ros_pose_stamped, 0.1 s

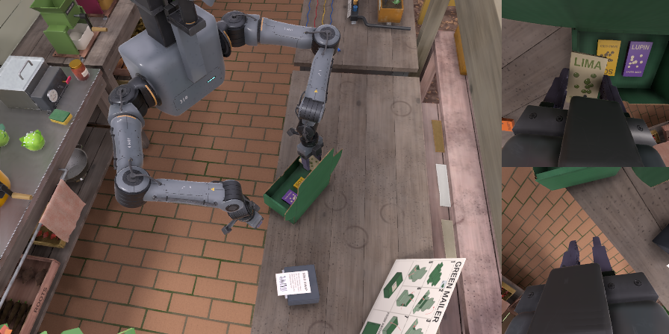R 519 -157 132, -2 26 -97, 100 8 0, 26. L 499 184 123, 17 -1 -98, -6 -100 0, 54. Base. Camera 995 -475 1408, -43 31 -85, 69 72 -9
right_pose: {position: {x: 0.5191, y: -0.1572, z: 0.1321}, orientation: {x: -0.673, y: -0.728, z: -0.088, w: 0.095}}
right_gripper: {position: 0.0259}
left_pose: {position: {x: 0.4988, y: 0.1838, z: 0.1226}, orientation: {x: 0.996, y: -0.031, z: 0.087, w: 0.002}}
left_gripper: {position: 0.0542}
base: {forward: 0.0000, left: 0.0000, turn_left: 0.000}

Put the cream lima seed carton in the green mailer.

right_pose: {position: {x: 0.5189, y: -0.1570, z: 0.1320}, orientation: {x: -0.673, y: -0.728, z: -0.088, w: 0.095}}
left_pose: {position: {x: 0.5062, y: 0.1418, z: 0.1055}, orientation: {x: 0.996, y: 0.034, z: 0.087, w: -0.003}}
left_gripper: {position: 0.0518}
